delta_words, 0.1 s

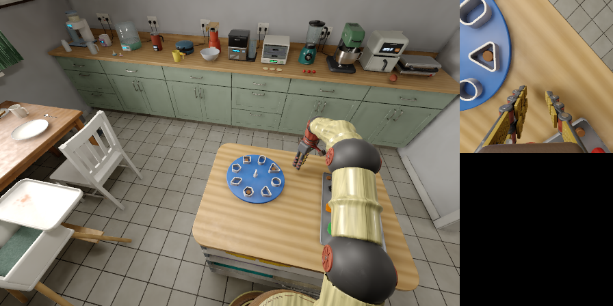R 387 827 646, -1 100 1, 82 0 57, 35. Base. Camera 915, 0 75 66, 100 0 0

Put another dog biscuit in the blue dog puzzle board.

R right 57 near 15 ccw 10 tipright 1 B500500500
